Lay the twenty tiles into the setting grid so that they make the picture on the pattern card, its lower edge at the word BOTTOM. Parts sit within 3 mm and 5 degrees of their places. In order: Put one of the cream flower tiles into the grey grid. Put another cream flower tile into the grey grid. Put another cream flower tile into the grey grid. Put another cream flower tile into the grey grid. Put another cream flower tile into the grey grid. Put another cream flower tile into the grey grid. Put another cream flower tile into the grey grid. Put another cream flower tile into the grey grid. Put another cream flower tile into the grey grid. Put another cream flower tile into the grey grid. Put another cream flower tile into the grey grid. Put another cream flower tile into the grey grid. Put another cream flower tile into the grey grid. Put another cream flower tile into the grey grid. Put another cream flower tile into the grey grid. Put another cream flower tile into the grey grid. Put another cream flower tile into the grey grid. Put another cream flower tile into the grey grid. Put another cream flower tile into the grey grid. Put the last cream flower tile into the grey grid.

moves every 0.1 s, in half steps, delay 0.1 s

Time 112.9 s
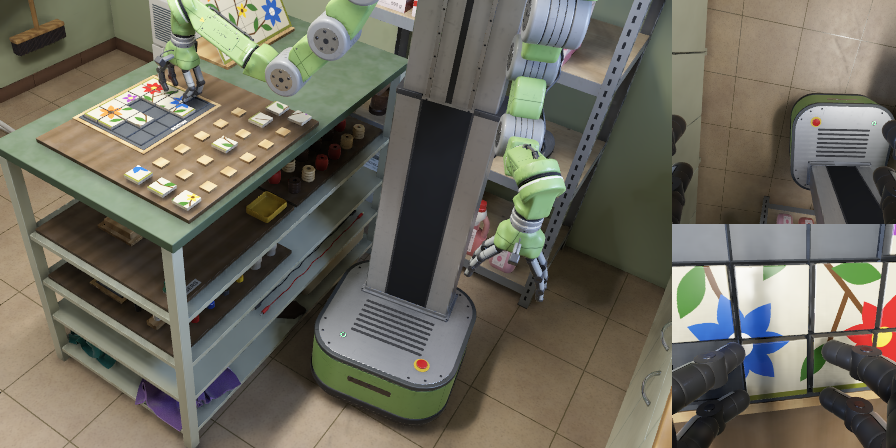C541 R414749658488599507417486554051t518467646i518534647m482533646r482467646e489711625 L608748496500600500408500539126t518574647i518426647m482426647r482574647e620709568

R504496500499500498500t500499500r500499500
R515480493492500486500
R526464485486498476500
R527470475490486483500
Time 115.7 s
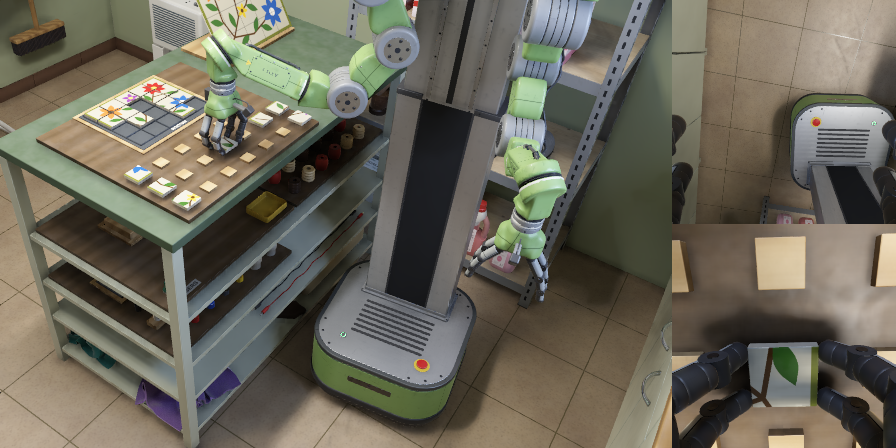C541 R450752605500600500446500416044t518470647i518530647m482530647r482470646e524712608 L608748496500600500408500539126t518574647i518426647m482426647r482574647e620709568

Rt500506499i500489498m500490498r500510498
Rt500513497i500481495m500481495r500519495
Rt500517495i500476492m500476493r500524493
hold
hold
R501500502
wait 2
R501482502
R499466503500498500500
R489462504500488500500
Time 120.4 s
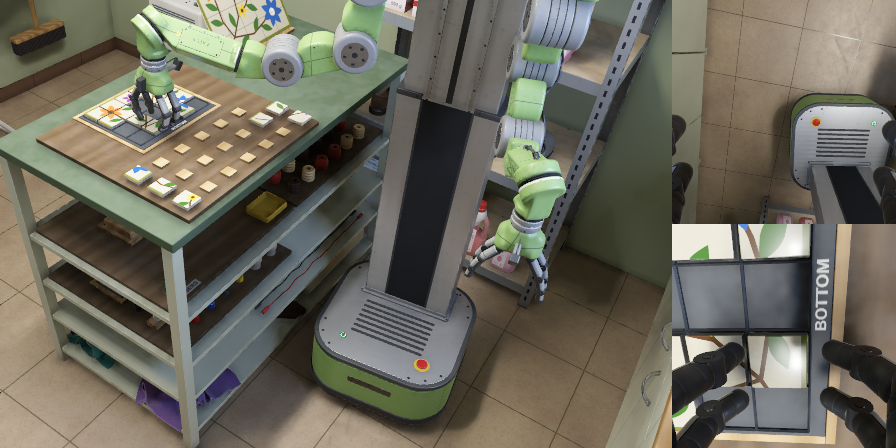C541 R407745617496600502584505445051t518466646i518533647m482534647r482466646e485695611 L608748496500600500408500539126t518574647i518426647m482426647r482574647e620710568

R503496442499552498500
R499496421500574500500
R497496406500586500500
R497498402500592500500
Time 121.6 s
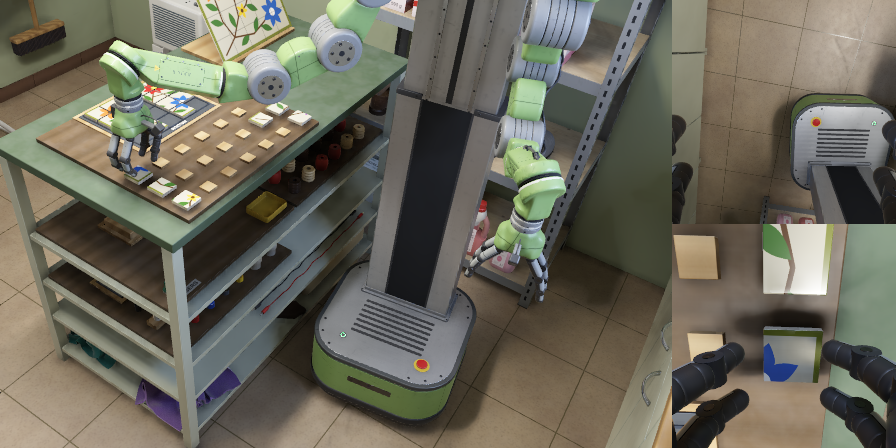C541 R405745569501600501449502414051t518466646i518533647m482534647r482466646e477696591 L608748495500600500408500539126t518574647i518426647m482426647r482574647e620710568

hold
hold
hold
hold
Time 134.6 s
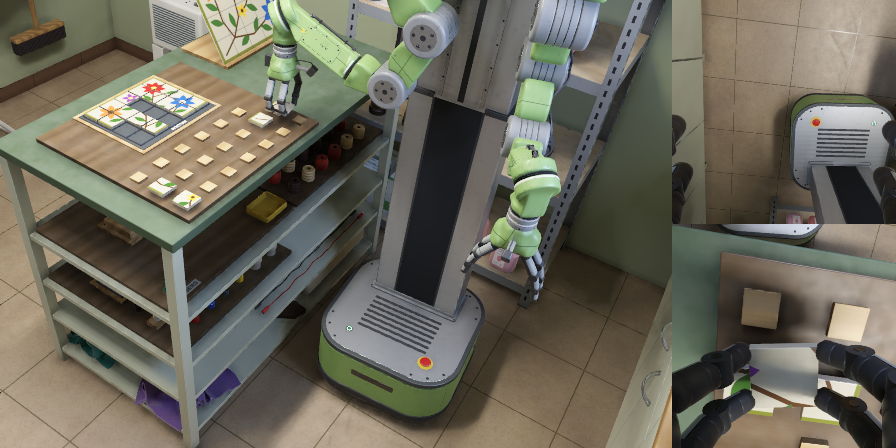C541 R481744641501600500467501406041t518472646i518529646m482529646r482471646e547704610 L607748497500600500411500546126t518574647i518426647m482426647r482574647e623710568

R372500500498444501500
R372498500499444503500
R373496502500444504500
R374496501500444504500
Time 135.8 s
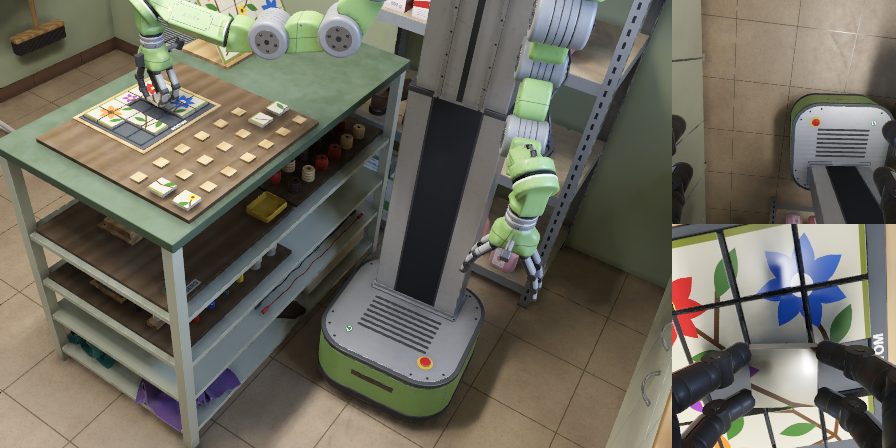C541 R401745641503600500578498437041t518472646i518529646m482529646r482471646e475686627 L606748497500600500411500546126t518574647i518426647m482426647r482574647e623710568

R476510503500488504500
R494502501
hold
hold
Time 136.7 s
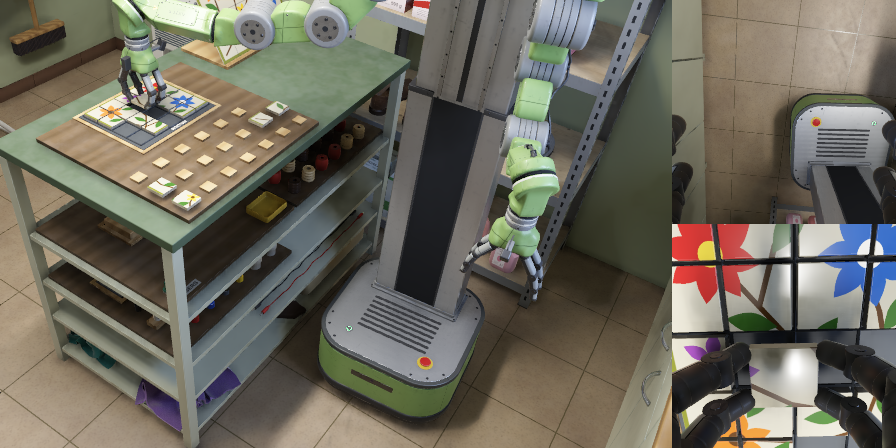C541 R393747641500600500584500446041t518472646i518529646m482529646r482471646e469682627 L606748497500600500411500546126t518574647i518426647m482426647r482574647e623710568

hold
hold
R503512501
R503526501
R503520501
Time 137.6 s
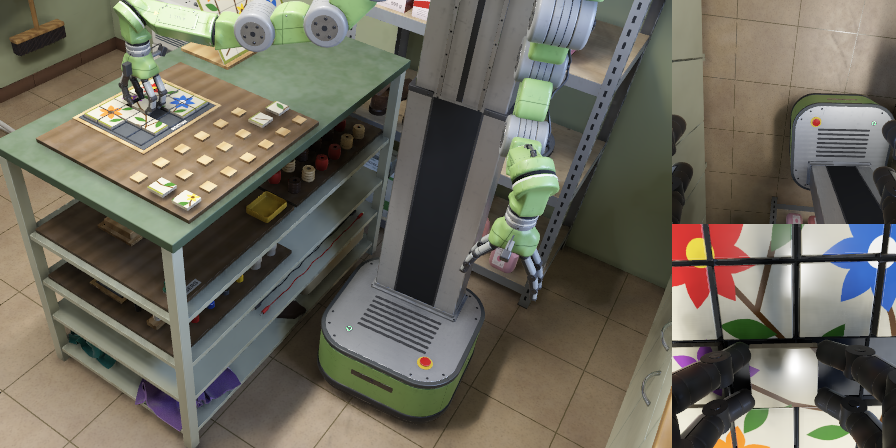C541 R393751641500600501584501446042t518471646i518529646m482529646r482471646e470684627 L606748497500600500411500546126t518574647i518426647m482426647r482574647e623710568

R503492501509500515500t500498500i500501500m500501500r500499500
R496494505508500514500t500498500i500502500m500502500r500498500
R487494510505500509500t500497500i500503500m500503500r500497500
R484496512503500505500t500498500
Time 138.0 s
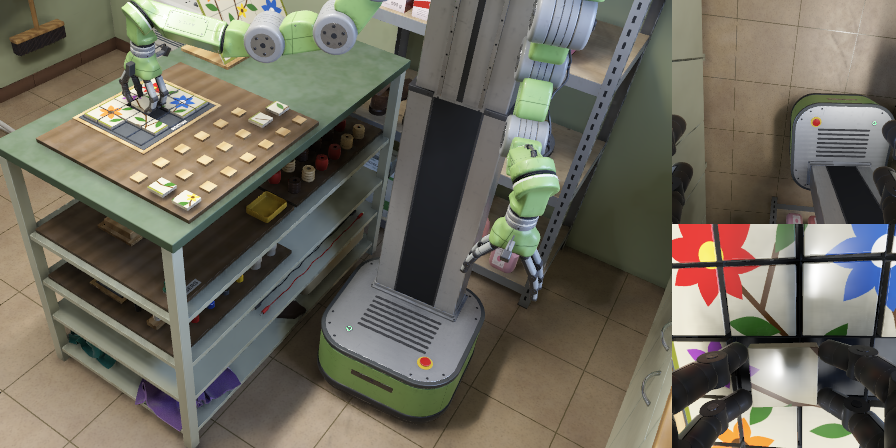C541 R393749642490599507583512446047t518469646i518531646m482531646r482469646e475689625 L606748497500600500411500546126t518574647i518426647m482426647r482574647e623710568

R487498513
R493498509
hold
hold
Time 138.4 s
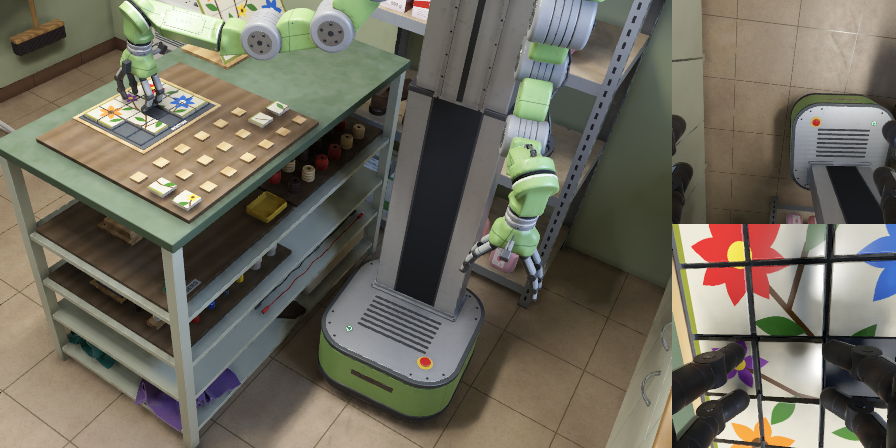C541 R389749644488599508583514446051t518467646i518534646m482534646r482467646e473687626 L606748497500600500411500546126t518574647i518426647m482426647r482574647e623710568

hold
hold
hold
R514480492490500487500
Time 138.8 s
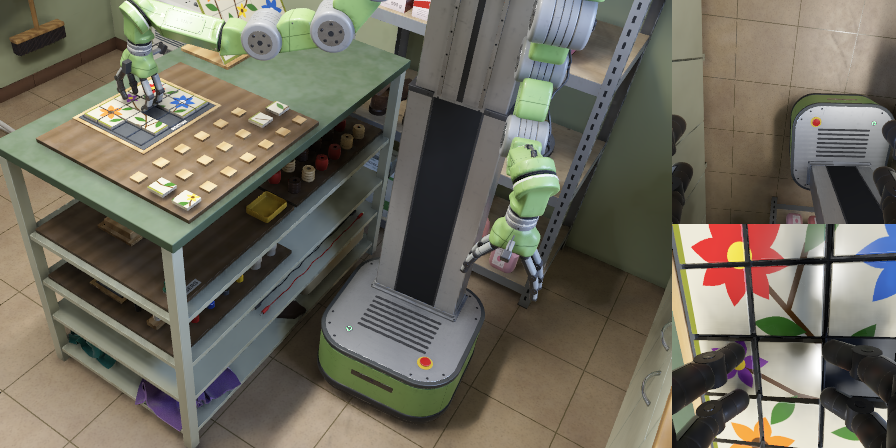C541 R390749644488599508583515446051t518467646i518534646m482534646r482467646e473688626 L606748497500600500411500546126t518574647i518426647m482426647r482574647e623710568

R527462486483500475500t500499500e472448512
R537466492487508482500
R548486502496520493500
R577498507499536498500
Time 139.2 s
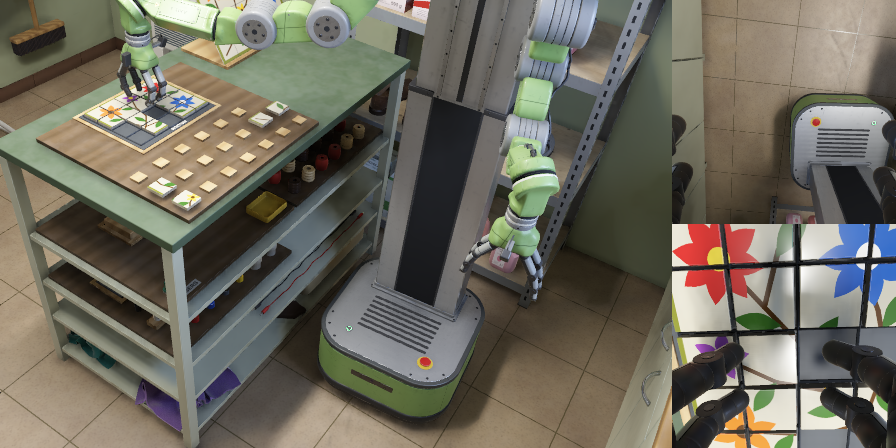C541 R394744642499600501583501444052t518466646i518534646m482534646r482466646e471682627 L606748497500600500411500546126t518574647i518426647m482426647r482574647e623709568

R603496513500550500500
R620498514499560498500
R626498515499564498500
R629500516498566497500
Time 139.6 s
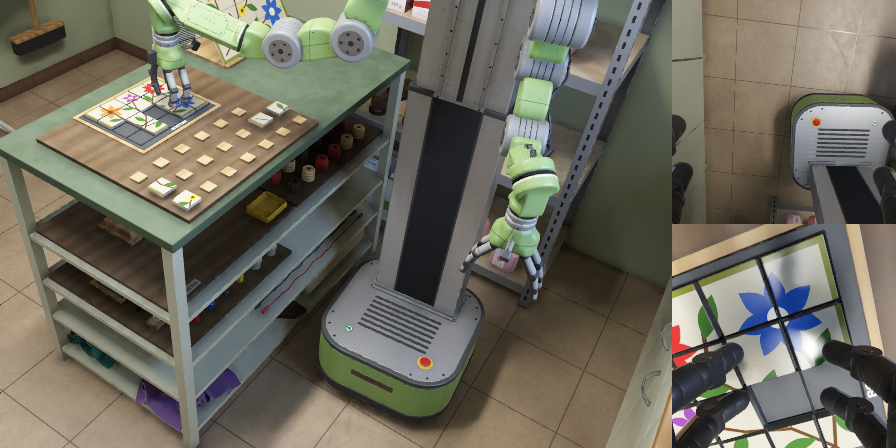C541 R414744644498600501559501420052t518466646i518534646m482534646r482466646e489694626 L606748497500600500411500546126t518574647i518426647m482426647r482574647e623710568

R629502516500568496500
R628500514500566496500
R629500516499566498500
R629500516499566498500
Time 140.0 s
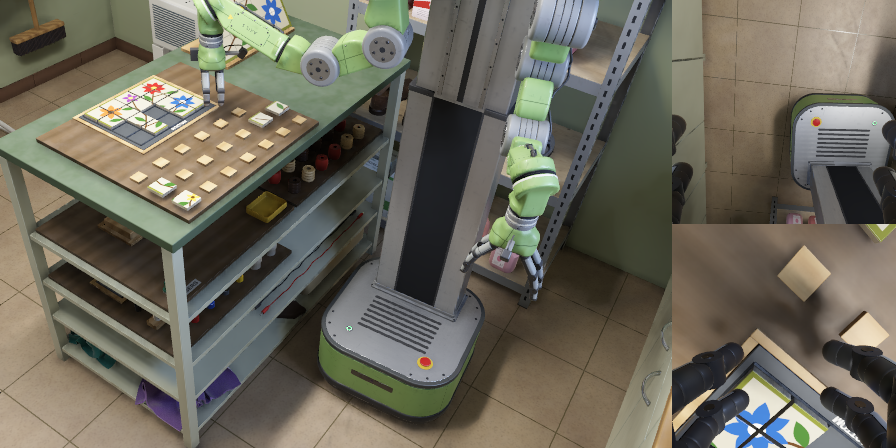C541 R441744647499600501515501401052t518466646i518534646m482534646r482466646e512702623 L606748497500600500411500546126t518574647i518426647m482426647r482574647e623710568

R628500514500566496500
R623500515500564496500
R612502512498558497500
R585508510498544497500
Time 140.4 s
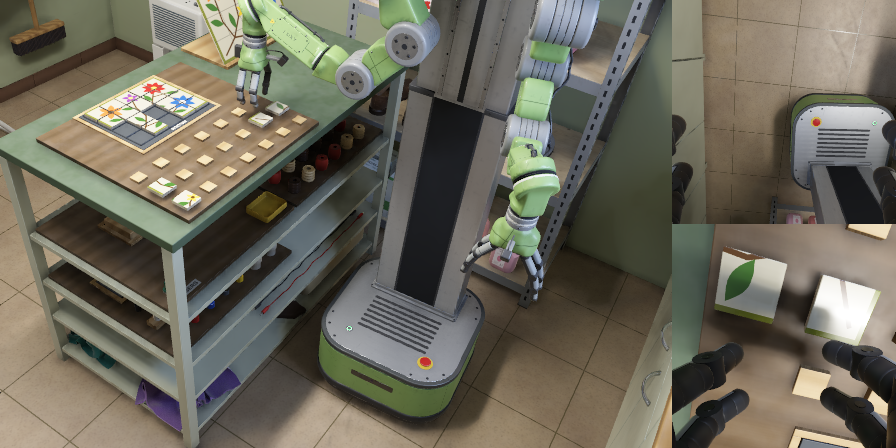C541 R468743650499600501467500406052t518466646i518534646m482534646r482466646e533705617 L606748497500600500411500546126t518574647i518426647m482426647r482574647e623710568

R555510506501528497500
R528508504501514497500
R508504502
R501502502
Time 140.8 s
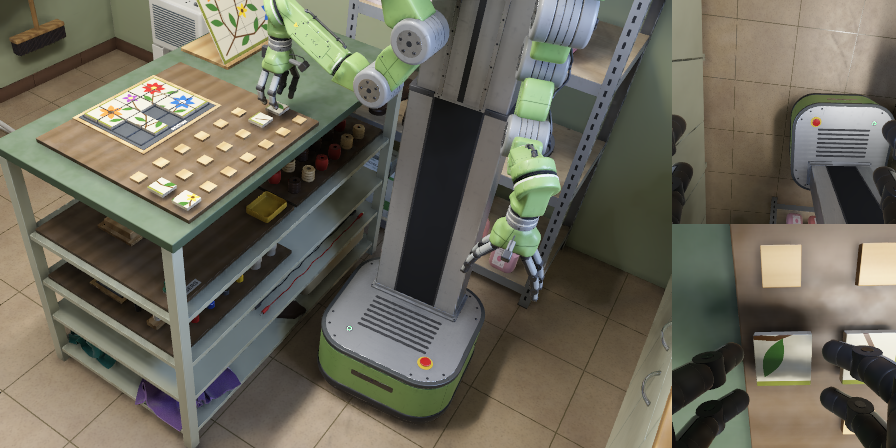C541 R481745651499600500446500416052t518466646i518534646m482534646r482466646e542706611 L606748497500600500411500546126t518574647i518426647m482426647r482574647e623710568

hold
R501502502
R500520500
R498536501
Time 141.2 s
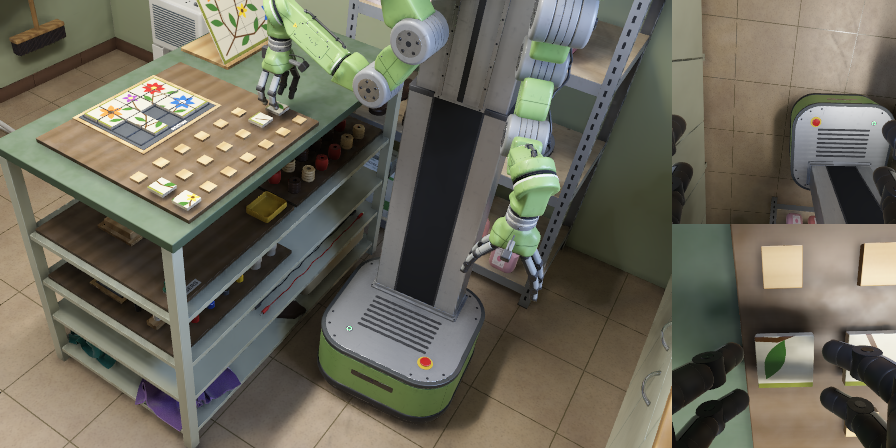C541 R481745651500600500446500416052t518466646i518534646m482534646r482466646e542706611 L606748497500600500411500546126t518574647i518426647m482426647r482574647e623710568

R498530501
R499516503t500502500i500497500m500497500r500503500
R501506502t500505500i500495500m500495500r500505500
hold
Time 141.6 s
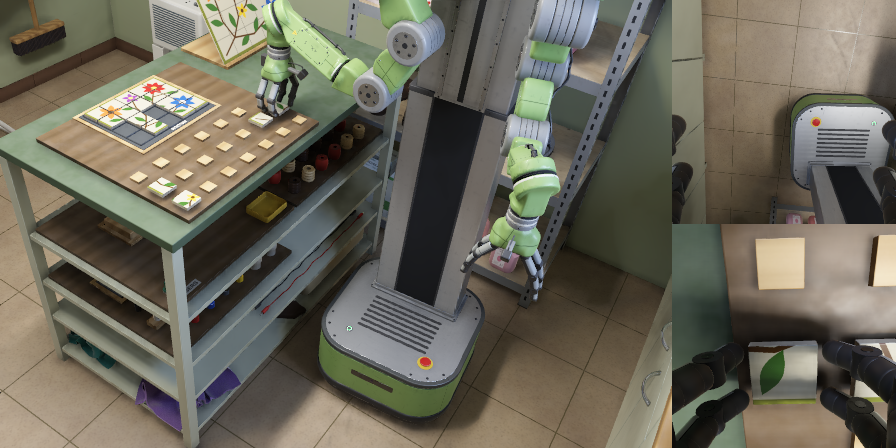C541 R480751651500600500446500416051t518466646i518533646m482533646r482467646e542709611 L606748497500600500411500546126t518574647i518426647m482426647r482574647e623710568

R502500499t500505500i500495500m500495500r500505500
Rt500502500
Rt500508498i500487497m500487497r500513497
Rt500514496i500479494m500479494r500521494
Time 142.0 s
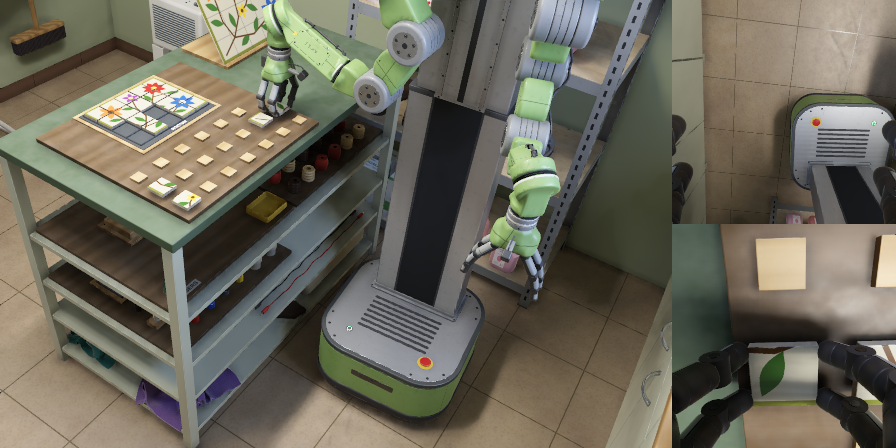C541 R480752651500600500446500416042t518470646i518529647m482529647r482471647e542709611 L606748497500600500411500546126t518574647i518426647m482426647r482574647e623710568

Rt500516495i500476492m500476492r500524492
hold
R501490502
R501474502i500478493
R492464498500496500500e492474507 Le500502500
R476466491499488498500
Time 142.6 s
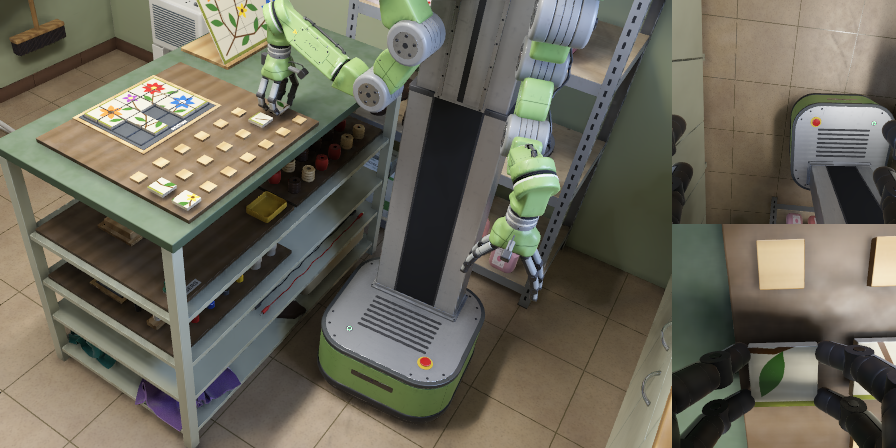C541 R480749651500600500446500416041t518471646i518528646m482528646r482471646e542708611 L606748497500600500411500546126t518574647i518426647m482426647r482574647e623710568

R453476479499476498500
R424488466500462500500
R404496460500452500500
R392500456498446501500
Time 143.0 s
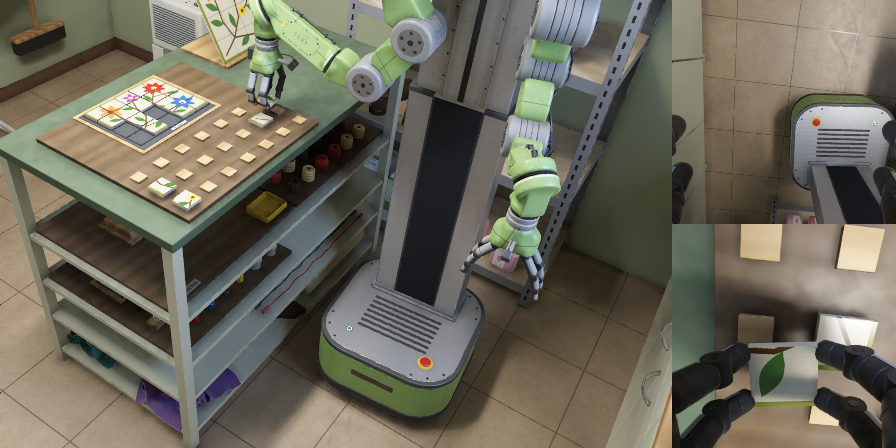C541 R470744647501600500462501408041t518471646i518528646m482528646r482471646e536704615 L606748497500600500411500546126t518574647i518426647m482426647r482574647e623710568

R388498453499444503500
R388498453499444503500
R390498452499444503500
R390496452499444503500
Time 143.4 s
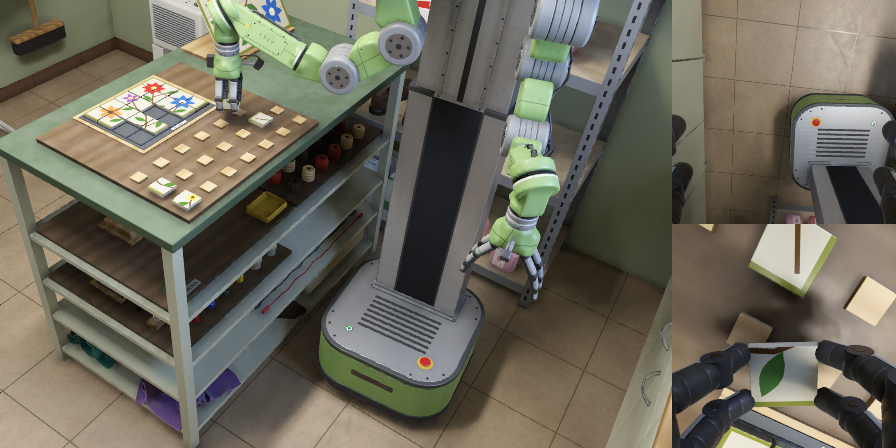C541 R447744637502600501501501400041t518471646i518528646m482528646r482471646e518703620 L606748497500600500411500546126t518574647i518426647m482426647r482574647e623710568

R390496452499442503500
R388498453498442504500
R389498455498444504500
R389496455498444504500
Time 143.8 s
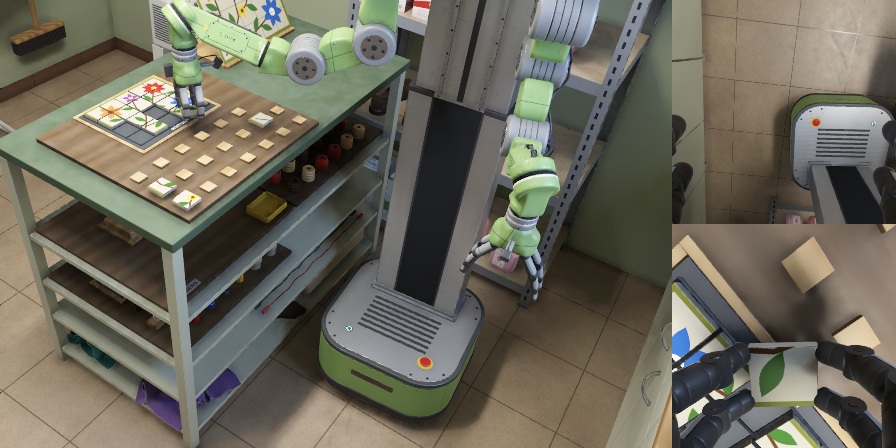C541 R422745627502600501543500410041t518471646i518528646m482528646r482471646e496697619 L606748497500600500411500546126t518574647i518426647m482426647r482574647e623710568

R392496453499444505500
R397496457500448504500
R416500464500456504500
R441508475499470505500
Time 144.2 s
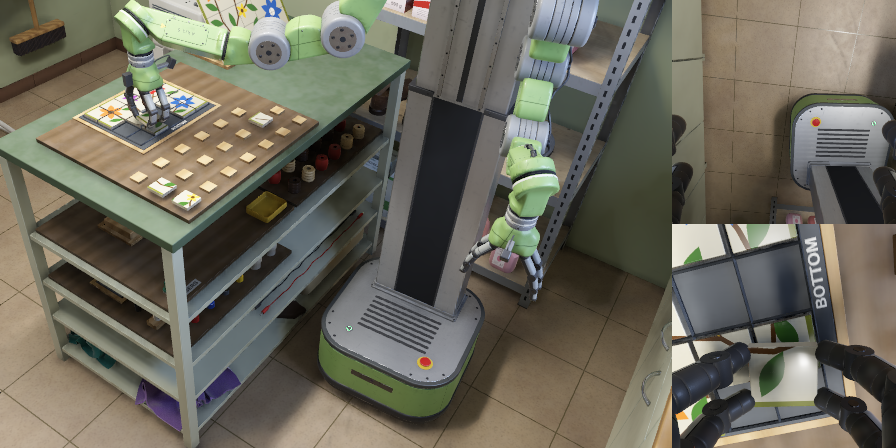C541 R399745617502600501575499434041t518471646i518528646m482528646r482471646e475686616 L606748497500600500411500546126t518574647i518426647m482426647r482574647e623710568

R467512487499482505500
hold
hold
hold
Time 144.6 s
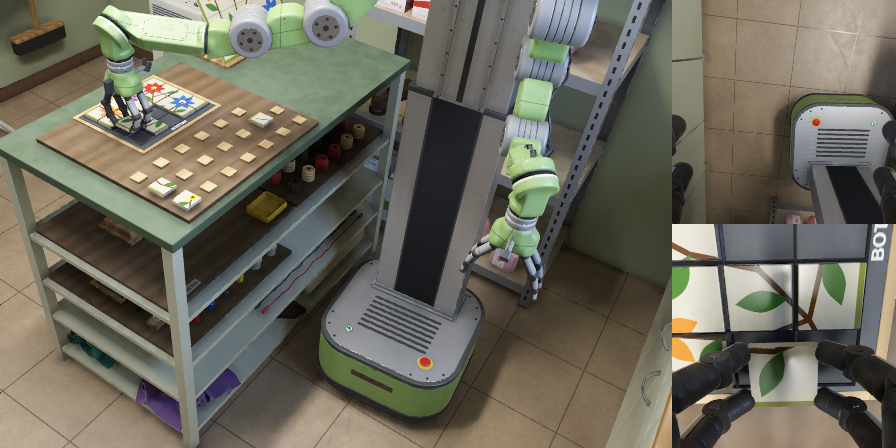C541 R390747613501600501584500446041t518471646i518528646m482528646r482471646e467680614 L606748497500600500411500546126t518574647i518426647m482426647r482574647e623710568

hold
R503514501e498518501
R504528502498500501500e499520503
R504522502e499512503
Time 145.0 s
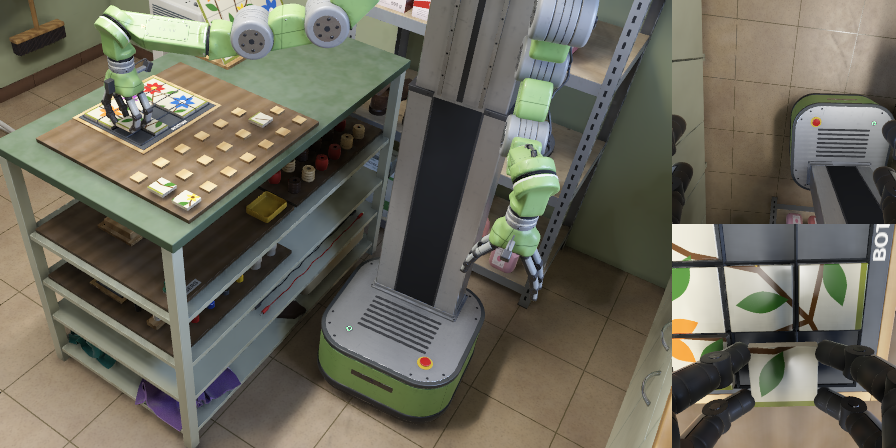C541 R390748613500600501584501446041t518471646i518528646m482528646r482471646e467682614 L606748497500600500411500546126t518574647i518426647m482426647r482574647e623710568

Rt500512497i500483495m500483495r500518495
R504498500501502502500t500504499i500494499m500494499r500506499
R504492500503500505500t500499500i500501500m500501500r500499500
R504492500506500510500t500499500i500501500m500501500r500499500
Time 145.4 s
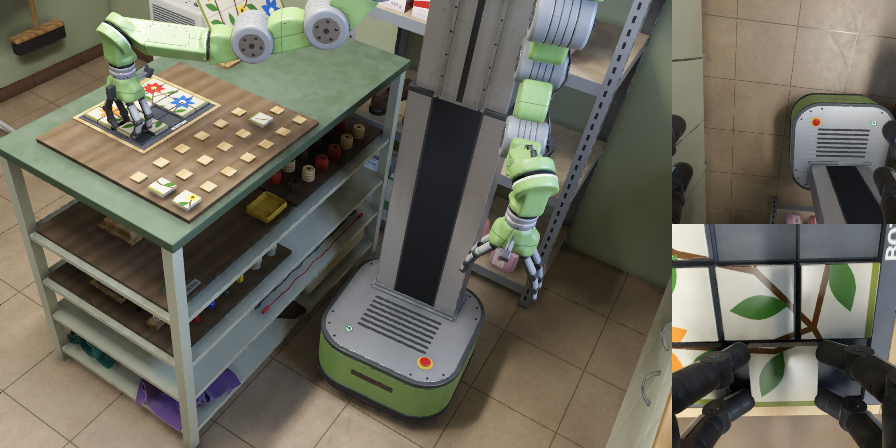C541 R390751613499600500584501446042t518471646i518529646m482529646r482471646e468684614 L606748497500600500411500546126t518574647i518426647m482426647r482574647e623710568

R503490501509500515500t500498500i500501500m500501500r500498500
R496492505508500514500t500498500i500502500m500502500r500498500
R487494510506500510500t500497500i500502500m500502500r500498500
R484496512t500499500i500503500m500503500r500498500
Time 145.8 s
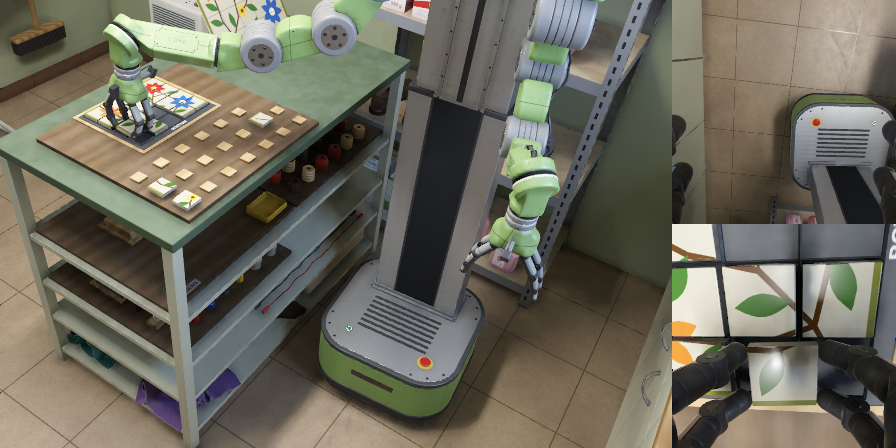C541 R390750613490599506584511446047t518468646i518531646m482531646r482468646e473689613 L606748497500600500411500546126t518574647i518426647m482426647r482574647e623710568

R487498513t500499500m500502500
R492498510
hold
hold
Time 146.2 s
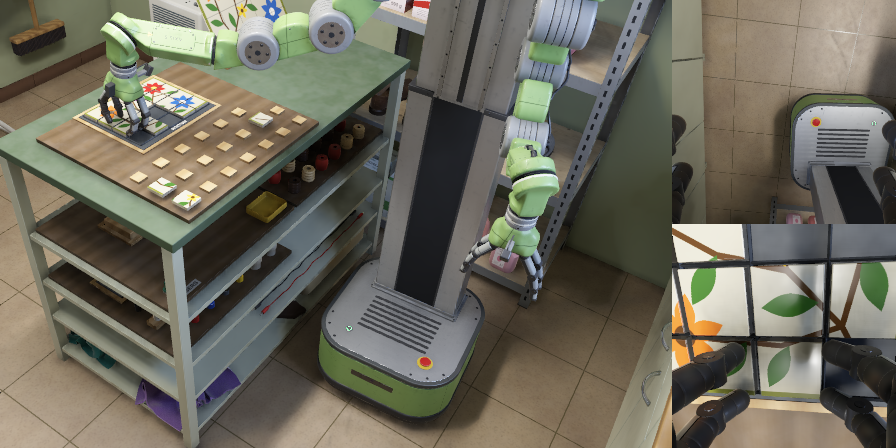C541 R386750616488599507583514447051t518467646i518533646m482533646r482467646e471687613 L606748497500600500411500546126t518574647i518426647m482426647r482574647e623710568

hold
hold
hold
R515478493493500488500
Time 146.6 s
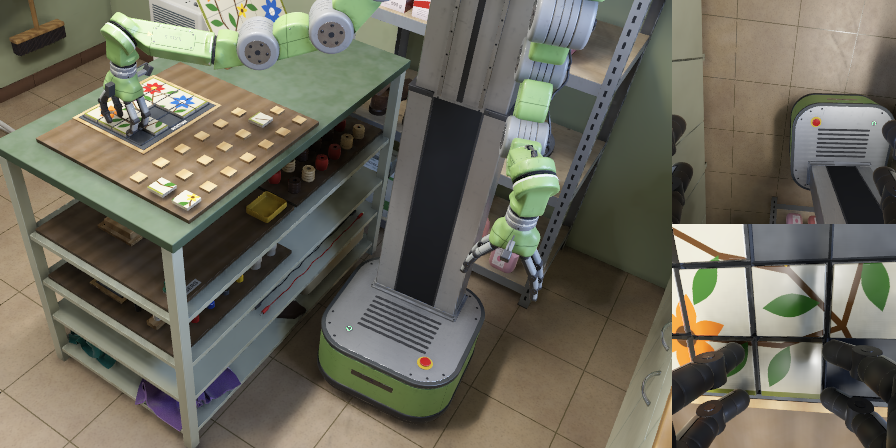C541 R386749616488599507583514447051t518467646i518534646m482534646r482467646e471687613 L606748497500600500411500546126t518574647i518426647m482426647r482574647e623710568

R527462484486498476500
R525468480489488481500
R523486477495472491500
R532496464499450498500
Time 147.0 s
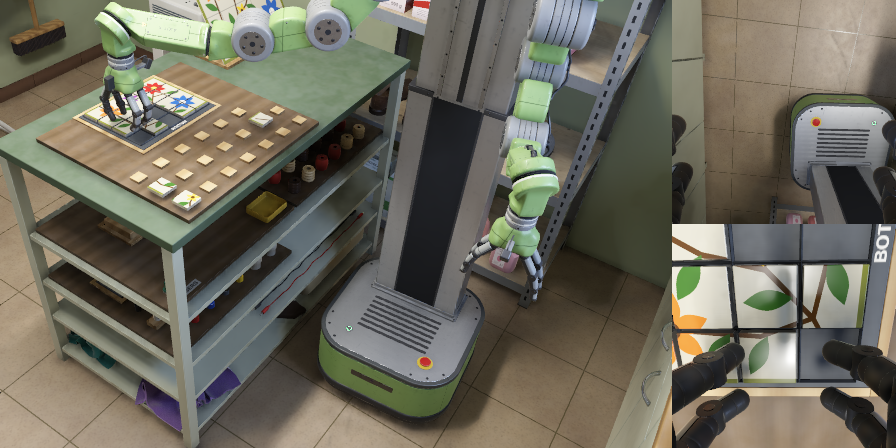C541 R390744613499600500586501449051t518466646i518534646m482534646r482467646e468682614 L606748497500600500411500546126t518574647i518426647m482426647r482574647e623710568

R540498450500432500500
R545498443500420500500
R547498439499414498500
R548498436499412498500
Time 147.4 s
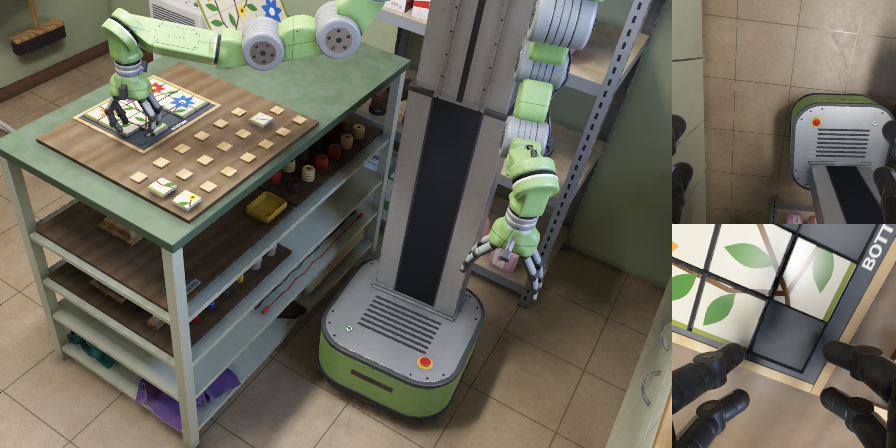C541 R397744603499600500600501494051t518466646i518534646m482534646r482467646e475686610 L606748497500600500411500546126t518574647i518426647m482426647r482574647e623710568

R547498439500410500500
R547498439500410500500
R549498438499412498500
R549498438499412498500
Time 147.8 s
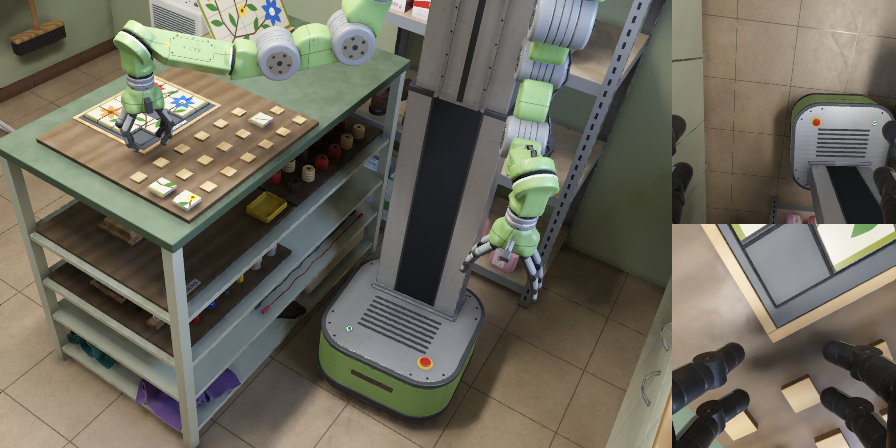C541 R407744589499600500582501557051t518466646i518534646m482534646r482467646e483689605 L606748497500600500411500546126t518574647i518426647m482426647r482574647e623710568

R547500439500412500500
R546500437500412500500
R546498437499412498500
R547498439499412498500
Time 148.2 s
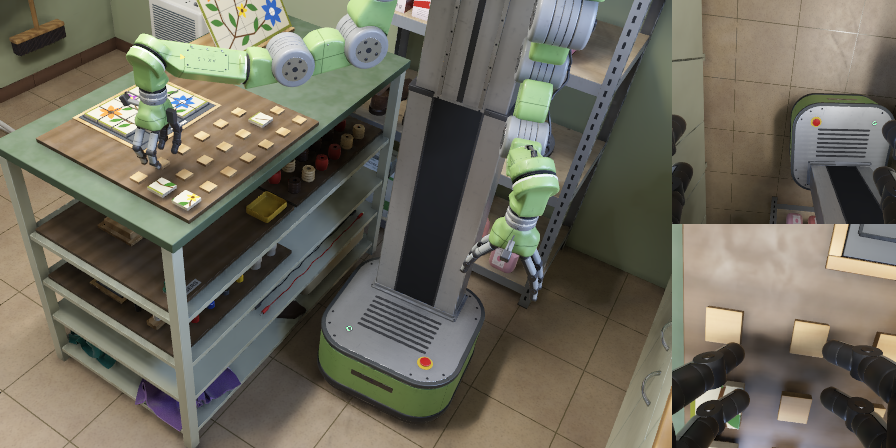C541 R417744575500600500530500595051t518466646i518534646m482534646r482467646e490689600 L606748497500600500411500546126t518574647i518426647m482426647r482574647e623710568

R547498439500412500500
R549498438500412500500
R547498439499412498500
R547498442499416498500
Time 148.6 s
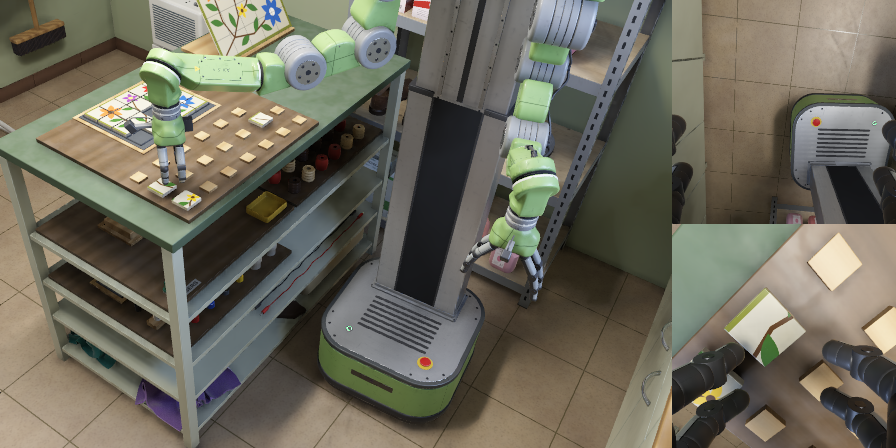C541 R427744561500600500464500593051t518466646i518534646m482534646r482467646e496688596 L606748497500600500411500546126t518574647i518426647m482426647r482574647e623710568

R542500446500422500500
R532504460500442500500e512484486 Le499502498
R520508474499462498500
R510506489499482498500
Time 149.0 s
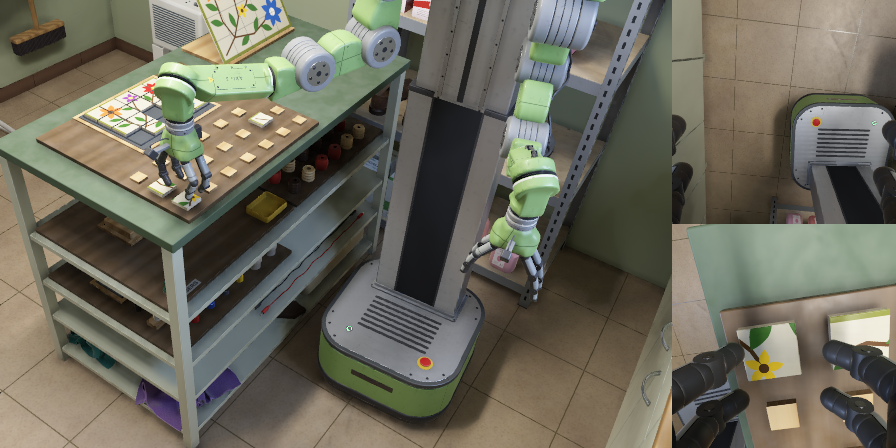C541 R435745550500600501420499561051t518466646i518534646m482534646r482467646e500686592 L606748497500600500411500546126t518574647i518426647m482426647r482574647e623711568

hold
R501498502
hold
R501500502
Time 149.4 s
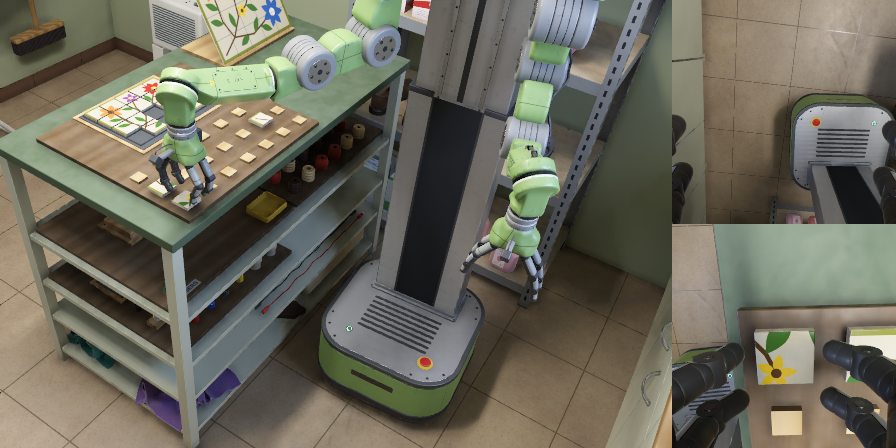C541 R436746548501600500416500554051t518466646i518534646m482534646r482467646e500685591 L606748497500600500411500546126t518574647i518426647m482426647r482574647e623711568

R499504498498500501500
R496510498
R497518499
R501524502
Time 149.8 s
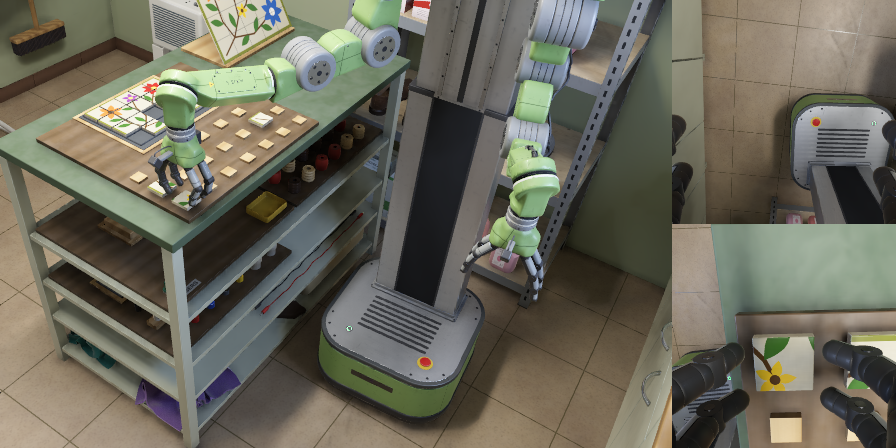C541 R436747548500600500416500554051t518466646i518534646m482534646r482467646e500686591 L606748497500600500411500546126t518574647i518426647m482426647r482574647e623711568

R501520502
R503512501t500502500i500497500m500497500r500503500
R501504502t500504500i500495500m500495500r500505500
R503502501
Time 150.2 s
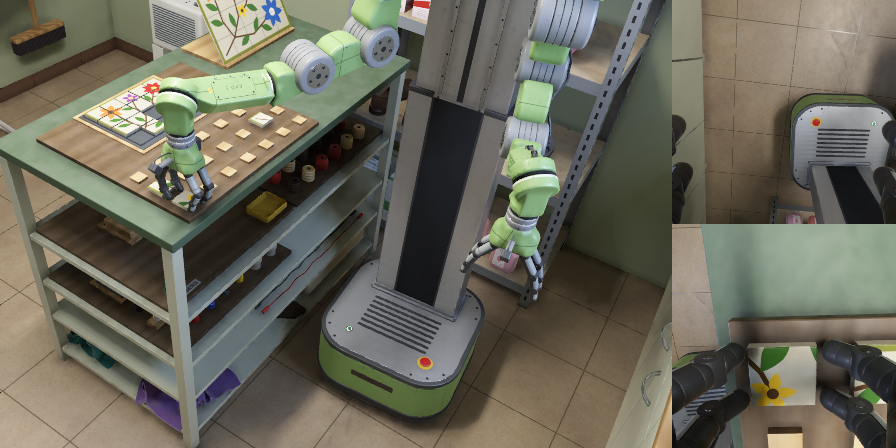C541 R436751548500600500416500554049t518467646i518533646m482532646r482468646e500688591 L606748497500600500411500546126t518574647i518426647m482426647r482574647e623711568

Rt500504500i500495500m500495500r500505500
R503500501t500502500
Rt500508498i500487497m500487497r500512497
Rt500514496i500479493m500478493r500521493
R501496502t500516495i500476492m500476492r500524492
R501482502t500515496
R502466503498502501500
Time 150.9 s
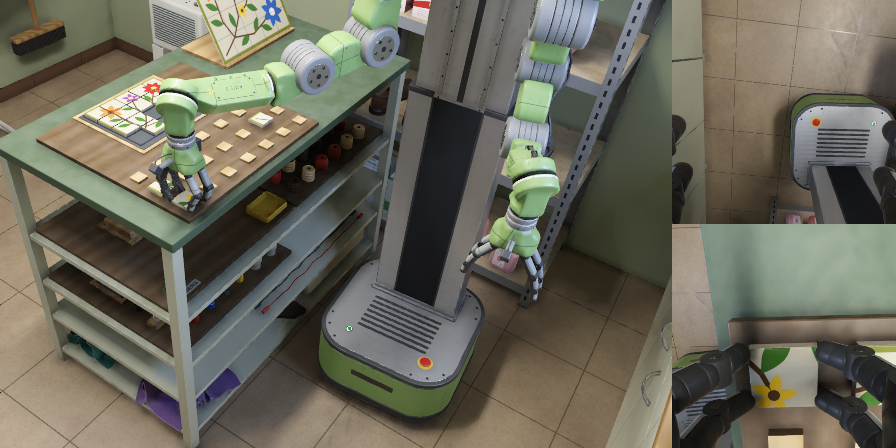C541 R436752548500600500416500554041t518471646i518528646m482529646r482471646e500688591 L606748497500600500411500546126t518574647i518426647m482426647r482574647e623711568

R498462513499512503500
R491466528500526500500
R483480550502550499500
R476492568500570500500
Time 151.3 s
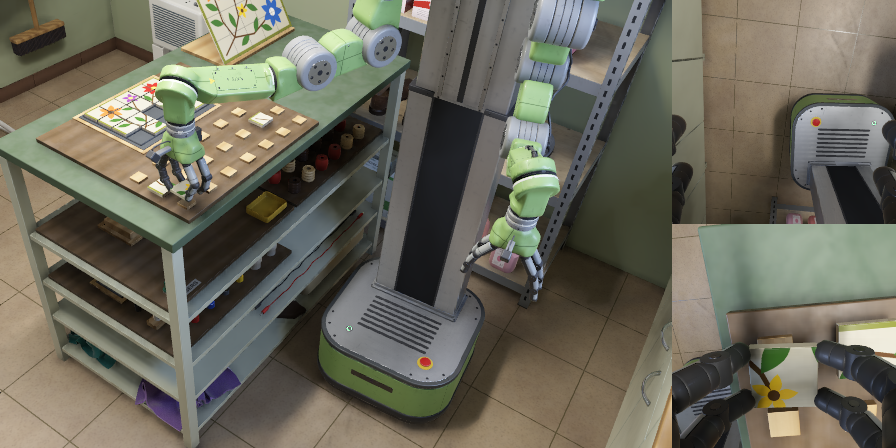C541 R435745551500600499421500562041t518471646i518528646m482529646r482471646e500686593 L606748497500600500411500546126t518574647i518426647m482426647r482574647e623711568

R472498578500582500500
R471498583500586500500
R470498586502588499500
R472500585502588499500
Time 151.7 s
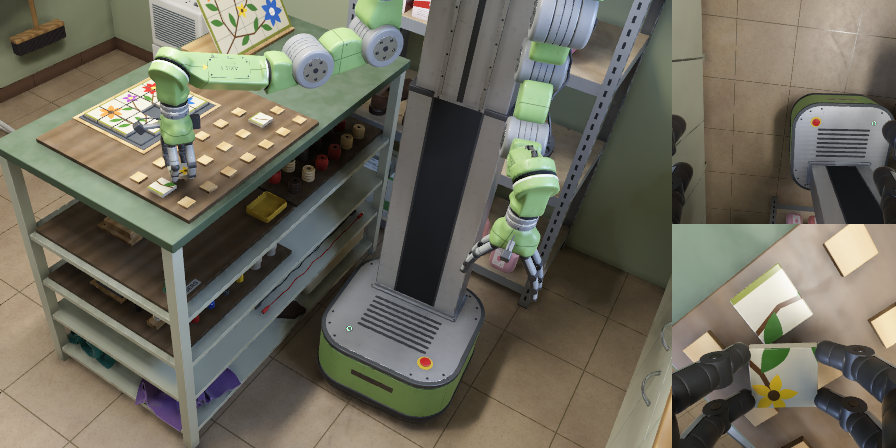C541 R429744566499600499468501595041t518471646i518528646m482529646r482471646e499688599 L606748497500600500411500546126t518574647i518426647m482426647r482574647e623711568

R472498585501588502500
R470498586501588502500
R472498585502588499500
R472498585502588499500
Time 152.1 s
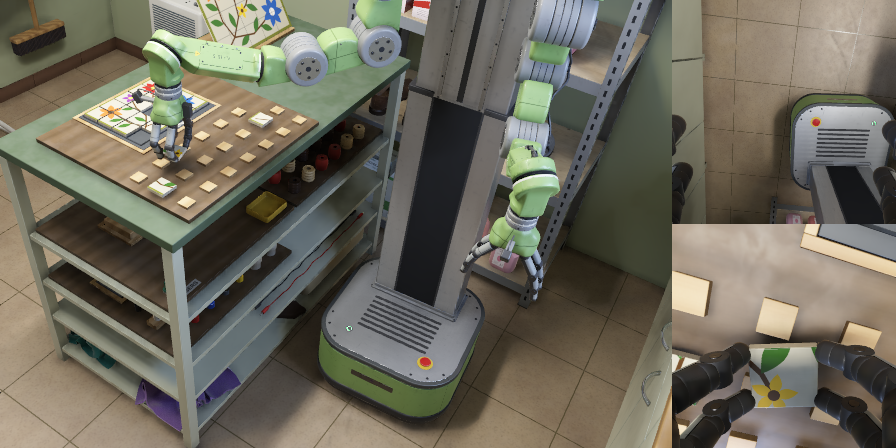C541 R422744585499600500534501594041t518471646i518528646m482529646r482471646e496690605 L606748497500600500411500546126t518574647i518426647m482426647r482574647e623711568

R469498584501588502500
R471498583501588502500
R472498585501588502500
R472496585503588501500
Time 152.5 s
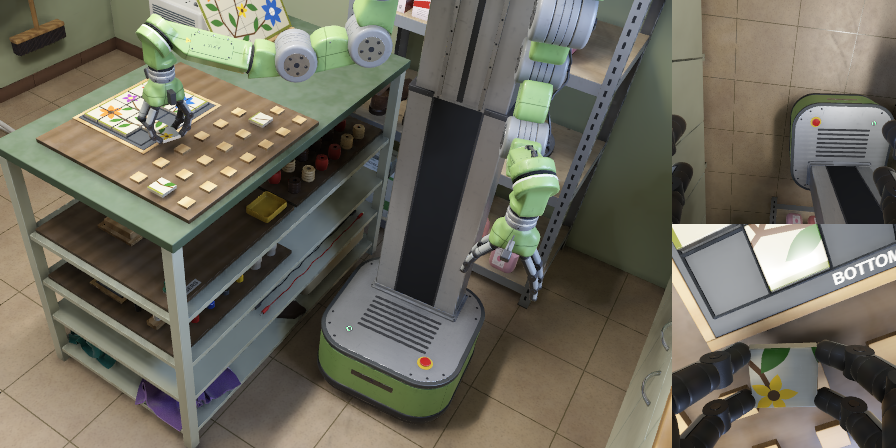C541 R415744603500600500585500553041t518471646i518528646m482529646r482471646e491692611 L606748497500600500411500546126t518574647i518426647m482426647r482574647e623711568

R472498585502588499500
R472498585500588500500
R472498582501584502500
R474498574501576502500
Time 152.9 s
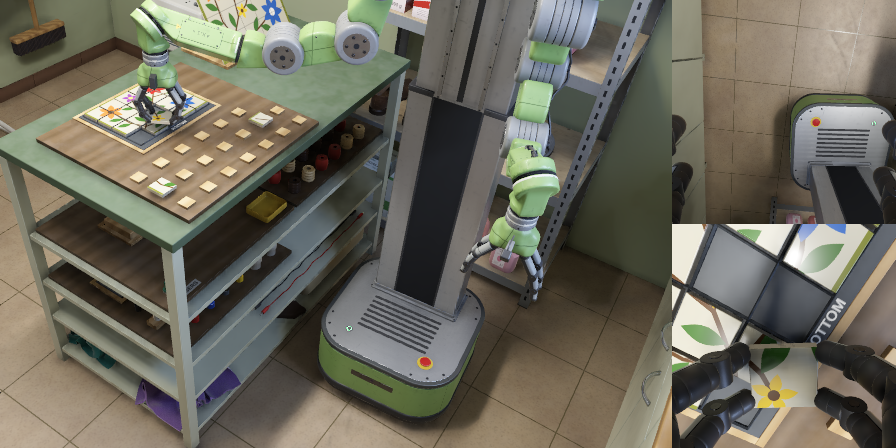C541 R409744621501600500599499490041t518471646i518528646m482529646r482471646e484691618 L606748497500600500411500546126t518574647i518426647m482426647r482574647e623711568

R482506555501558502500
R491512536501538502500
R499508517501518502500
hold
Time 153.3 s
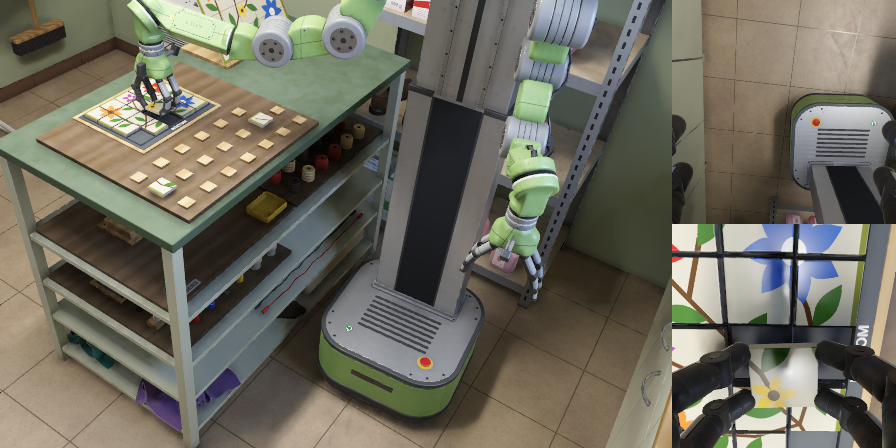C541 R404746634501600500585499448041t518471646i518528646m482529646r482471646e480690623 L606748497500600500411500546126t518574647i518426647m482426647r482574647e623711568

R503498501
hold
R503502501e497510499
R503514501
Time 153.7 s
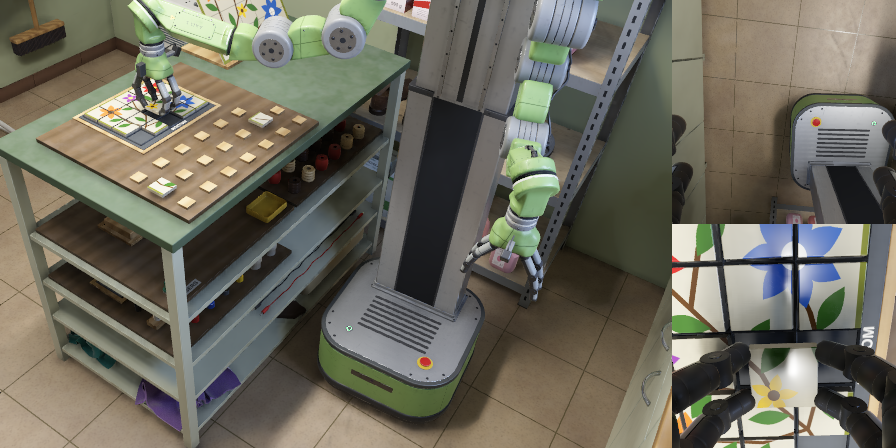C541 R404746634500600500584500446041t518471646i518528646m482529646r482471646e480691623 L606748497500600500411500546126t518574647i518426647m482426647r482574647e623711568

R504526500
R503518501
R503508501t500511497i500483495m500483495r500518495
R503496501502500503500t500504499i500494499m500494499r500506499
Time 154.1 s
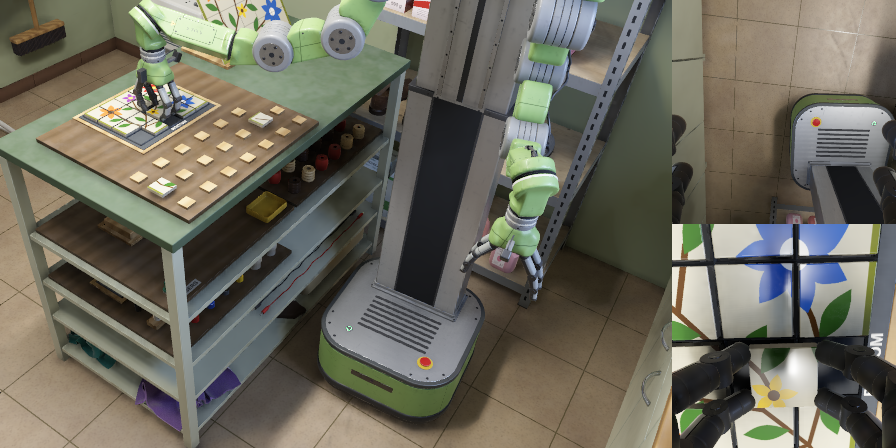C541 R404751634500600500584500446041t518471646i518528646m482529646r482471646e480693623 L606748497500600500411500546126t518574647i518426647m482426647r482574647e623711568

R504492500504500507500t500499500i500501500m500501500r500499500
R504492500507500512500t500499500i500501500m500501500r500499500
R503492501509500515500t500498500i500501500m500501500r500499500
R496494505508500514500t500498500i500502500m500502500r500498500
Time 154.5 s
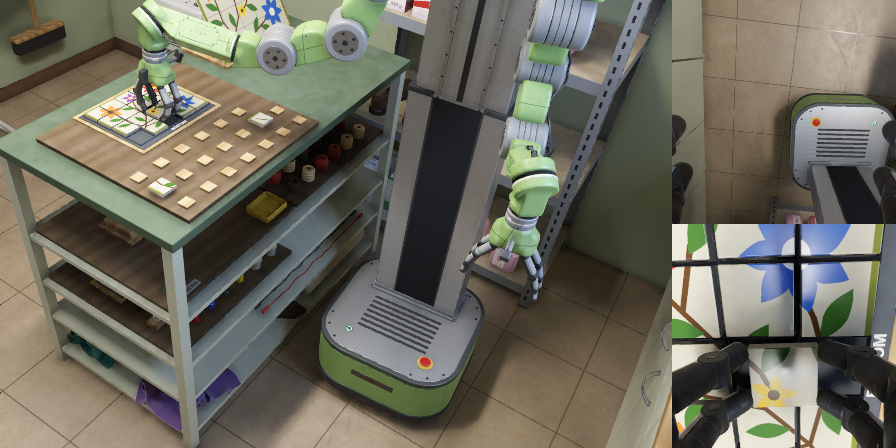C541 R404750634495600504584506446045t518469646i518530646m482531646r482470646e483696622 L606748497500600500411500546126t518574647i518426647m482426647r482574647e623711568

R487494510505500509500t500498500i500502500m500502500r500498500
R484498512502500503500t500499500i500502500r500498500
R484498512
Ri500501500m500501500
